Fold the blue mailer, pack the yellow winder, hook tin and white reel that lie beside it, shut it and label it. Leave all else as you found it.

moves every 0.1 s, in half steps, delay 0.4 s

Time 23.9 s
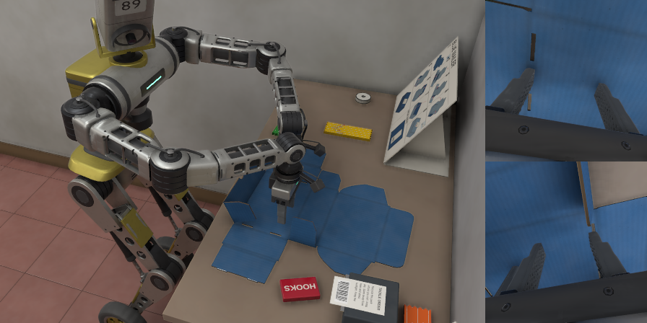C539 R521735491501600500460500408070e455674463 L527741529499600499457499410070e517676601

R501526502 L471494597493500504500e464498610
R500530500 L446500586492500506500e458498600
R500532500 L425502559492498506500
L413504530494498505500
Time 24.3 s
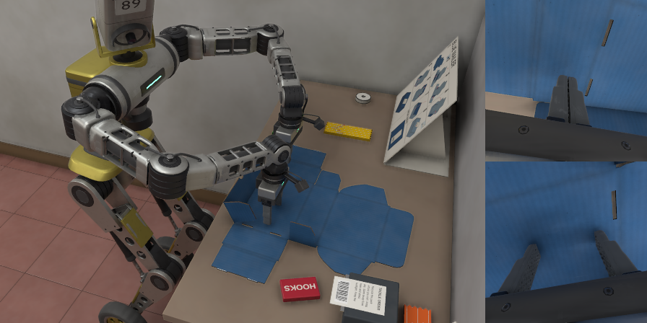C539 R515744500500600500460500408071e454677463 L528738553497600492458492410000e516673627

L432508486495498504500
L456510453495498504500
L475508453495500504500
L486506470497500503500
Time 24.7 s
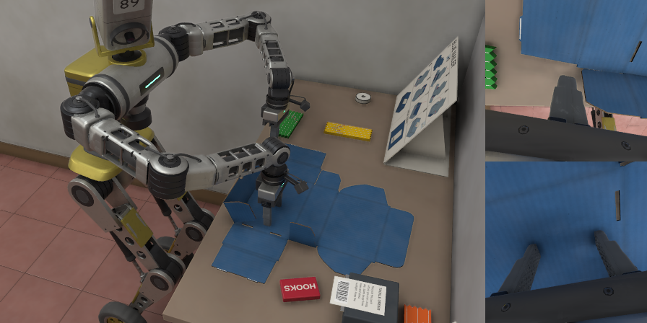C539 R515745500501600500460500408070e454678463 L517736571494599486459484410000e508673649

L496504485
hold
hold
hold
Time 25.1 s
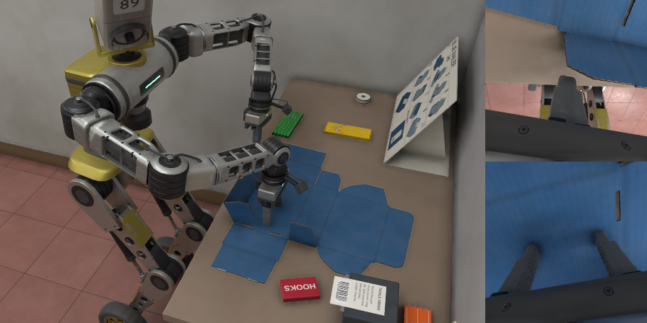C539 R515745500500600500460500408070e454678463 L505738566492598482460480410000e509675647

hold
L506502498
L509504498
hold
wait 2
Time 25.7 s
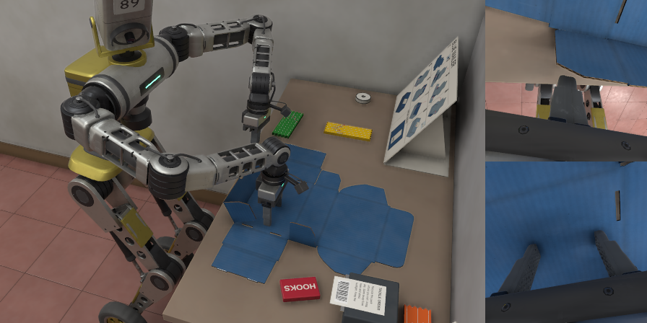C539 R515745500500600500460500408070e454678463 L504738564492598481461479410000e510675646

L540500480
L578496462
L580494455e522492454
L563492454e521492449
